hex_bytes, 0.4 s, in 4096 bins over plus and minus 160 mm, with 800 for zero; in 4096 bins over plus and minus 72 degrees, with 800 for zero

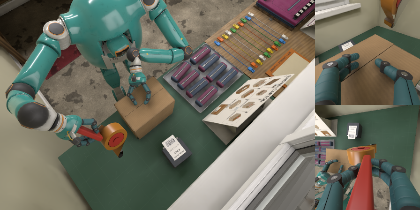R -262 703 169, 38 92 -1, -64 25 -72, 16, tips 0 -18 145, 12 15 146, -12 15 146. L -107 885 380, 12 48 -87, -98 17 -4, 36, tips 0 26 145, 12 -27 146, -12 -28 147. Base. Camera 1096, -2 93 38, 100 2 0

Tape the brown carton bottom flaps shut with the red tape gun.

7594C871A8557DB840FD58008008008008008008008008008068007F5800800800B34800800800800800800800800800800800800
